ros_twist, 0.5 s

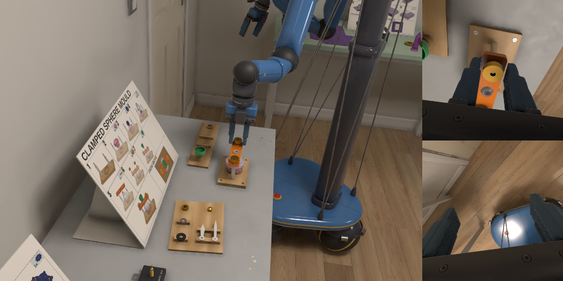R 442 -54 973, 28 13 -95, -20 -96 -19, 94. L 54 698 898, -5 11 -99, -91 -42 0, 33. Base. Camera -470 1726 1623, 44 -72 -54, -83 -55 6

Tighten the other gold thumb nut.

right_twist: {linear: {x: 0.000, y: 0.000, z: 0.000}, angular: {x: 0.00, y: 0.00, z: 0.00}}
right_gripper: {position: 0.094}
left_twist: {linear: {x: 0.000, y: 0.000, z: 0.002}, angular: {x: -0.15, y: -0.14, z: 1.43}}
left_gripper: {position: 0.032}
cmd_vel: {linear: {x: 0.000, y: 0.000}, angular: {z: 0.000}}
